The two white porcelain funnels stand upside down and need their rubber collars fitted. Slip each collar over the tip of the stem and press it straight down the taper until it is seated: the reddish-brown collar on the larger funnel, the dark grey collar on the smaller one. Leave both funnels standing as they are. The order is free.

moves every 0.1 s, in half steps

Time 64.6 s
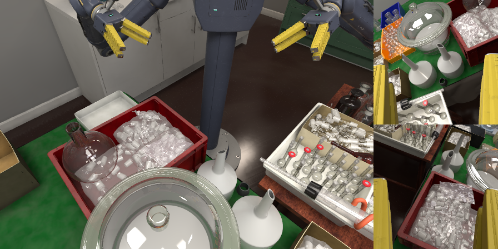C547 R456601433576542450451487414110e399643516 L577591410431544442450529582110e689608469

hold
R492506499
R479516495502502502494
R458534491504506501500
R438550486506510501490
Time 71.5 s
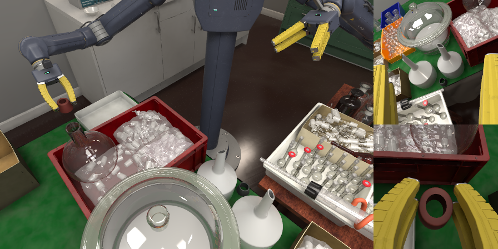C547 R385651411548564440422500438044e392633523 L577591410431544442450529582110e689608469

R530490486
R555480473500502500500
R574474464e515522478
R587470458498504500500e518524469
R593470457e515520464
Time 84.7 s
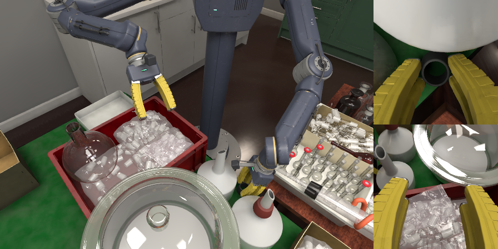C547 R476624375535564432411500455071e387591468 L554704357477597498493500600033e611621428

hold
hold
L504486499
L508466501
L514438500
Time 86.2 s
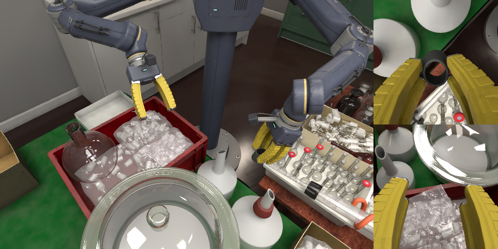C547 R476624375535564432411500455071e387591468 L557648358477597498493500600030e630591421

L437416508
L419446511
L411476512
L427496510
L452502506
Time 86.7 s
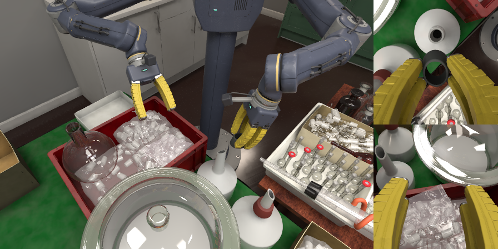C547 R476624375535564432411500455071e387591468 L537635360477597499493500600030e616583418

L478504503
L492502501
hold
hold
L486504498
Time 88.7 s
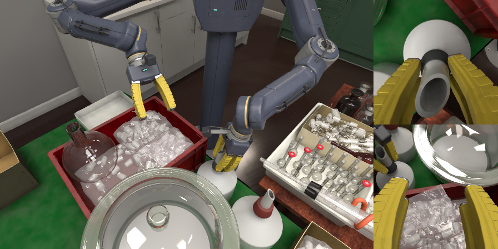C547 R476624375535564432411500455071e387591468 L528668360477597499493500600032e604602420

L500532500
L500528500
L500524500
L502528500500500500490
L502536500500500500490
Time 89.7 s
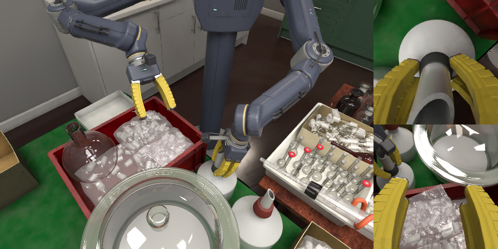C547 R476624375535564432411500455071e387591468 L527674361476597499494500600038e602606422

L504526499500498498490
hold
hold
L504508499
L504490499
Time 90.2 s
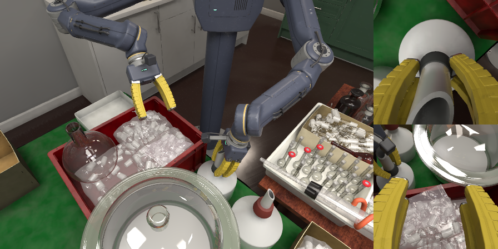C547 R476624375535564432411500455071e387591468 L527673361476597499493500600037e602606422

L504484497500500498490
L502478498498500498490
L500480500498500500490
L500486500500500500490
L500494500500500500490e498504502
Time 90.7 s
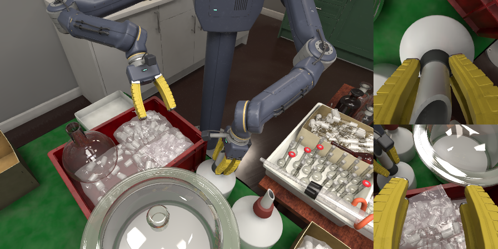C547 R476624375535564432411500455071e387591468 L528671360477597498493500600034e603604421

L500496500500500502490
L500496500500500502490
hold
hold
L500500500
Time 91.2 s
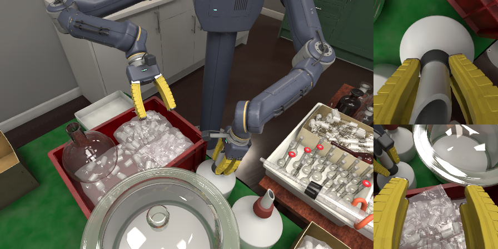C547 R476624375535564432411500455071e387591468 L528671360477597498493500600034e603605421

L500506500500500500527
L500510500
hold
hold
R500500500
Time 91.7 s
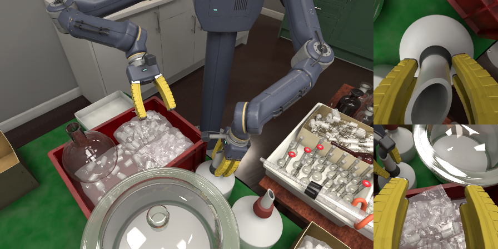C547 R476624375535564432411500455071e387591468 L527672360477597498493500600050e602605421

hold
hold
R500500500 L502492502498500502500
L504476501498496502500
L508448499497492504500
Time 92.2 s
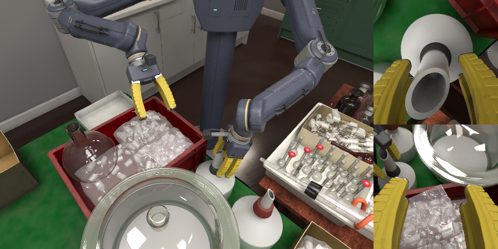C547 R476624375535564432411500455071e387591468 L528669360476597497491501600061e605605421

L510424499495486509500
L514406502493482511500
L517398506493482511500
L521400519491480511500e569478503
L530412540492478513500
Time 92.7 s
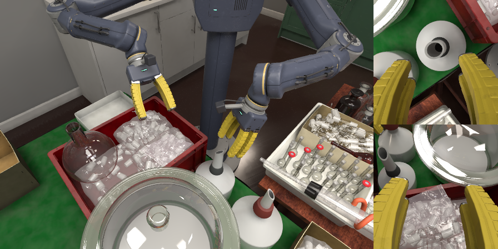C547 R476624375535564432411500455071e387591468 L533643363468593484474507596061e620597421

L535430564492480513500
L537450582494482513500
L538466590495482511500
L538474588495482511500
L530478573497486508500e554518527
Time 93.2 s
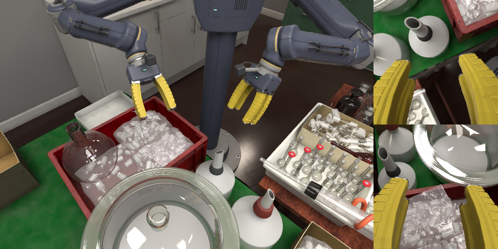C547 R476624375535564432411500455071e387591468 L543631385462588471456510589061e643599428

L521486552499492506500
L510494529500496502500
L504498512500498500500
hold
L500502498
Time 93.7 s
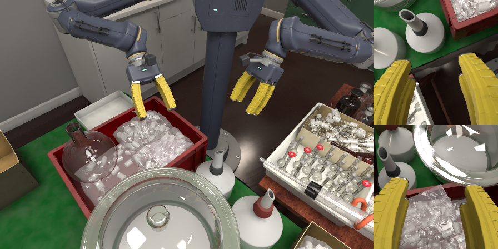C547 R476624375535564432411500455071e387591468 L545629390461587469453510588061e648600430

hold
hold
hold
hold
hold
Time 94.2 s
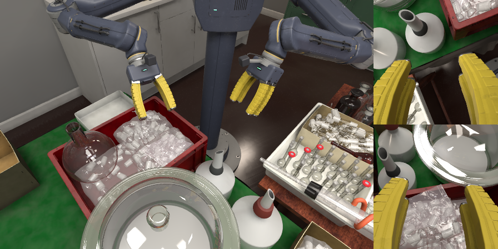C547 R476624375535564432411500455071e387591468 L545629390461587469453510588061e648601430

hold
hold
hold
hold
hold
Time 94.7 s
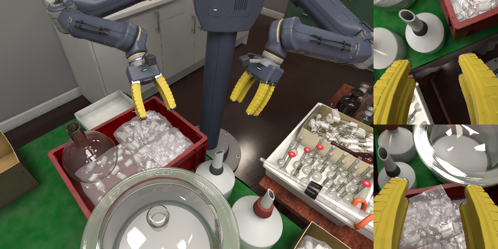C547 R476624375535564432411500455071e387591468 L545629390461587469453510588061e648601430

done
